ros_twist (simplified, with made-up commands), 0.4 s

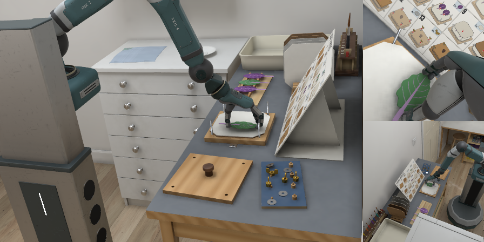R 248 -526 43, 11 3 -99, 15 -99 -1, 83, tips 16 0 125, 21 100 126, 4 96 125. Base. Camera -1010 -847 711, 83 35 -44, 33 -94 -12

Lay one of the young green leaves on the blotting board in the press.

twist: {linear: {x: 0.000, y: 0.000, z: 0.000}, angular: {x: 0.00, y: 0.00, z: 0.00}}
gripper: {position: 0.096}
thumb: {thumb_x: -0.001, thumb_y: -0.034, thumb_z: -0.004}
index: {index_x: 0.000, index_y: 0.008, index_z: -0.002}
middle: {middle_x: 0.000, middle_y: 0.033, middle_z: 0.000}
cmd_vel: {linear: {x: 0.000, y: 0.000}, angular: {z: 0.000}}
